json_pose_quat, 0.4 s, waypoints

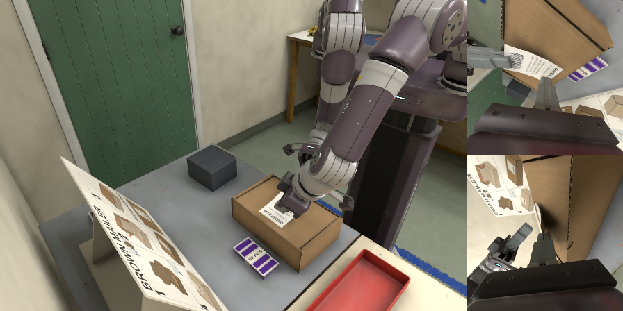R 438 0 103, 89 29 -36, -37 1 -93, 0. L 529 22 123, -7 -52 -85, 93 28 -25, 0. Base. Camera 960 357 643, -54 -62 -57, -74 67 -3
{"right": {"position": [0.438, 0.000, 0.103], "rotation": [0.478, -0.636, 0.524, -0.305], "gripper": 0.000}, "left": {"position": [0.529, 0.022, 0.123], "rotation": [0.123, 0.548, 0.791, -0.244], "gripper": 0.000}, "base": [0.000, 0.000, 0.000]}

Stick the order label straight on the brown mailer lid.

{"right": {"position": [0.436, 0.000, 0.098], "rotation": [0.477, -0.636, 0.524, -0.304]}, "left": {"position": [0.526, -0.004, 0.090], "rotation": [0.124, 0.547, 0.791, -0.243]}, "base": [0.000, 0.000, 0.001]}
